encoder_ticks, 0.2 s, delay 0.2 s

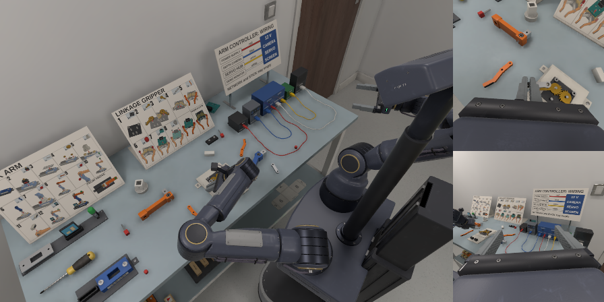R joints 16 -46 -64 122 42 76 62, 172 -421 298, 97 24 -7, 24 -97 7, 110. L joints 32 65 73 122 60 -98 109, 495 162 80, 63 30 -72, 43 -90 0, 4. Torso joints 498. Base. Camera 37 556 1007, 43 -49 -76, -80 -60 -6
2225,1526,1318,3441,2528,2916,2754,110,2408,2784,2873,3437,2733,933,3290,4,498,0,0,2048

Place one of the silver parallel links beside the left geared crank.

2224,1525,1317,3441,2528,2916,2753,110,2350,2811,2815,3455,2710,937,3345,0,498,0,0,2048
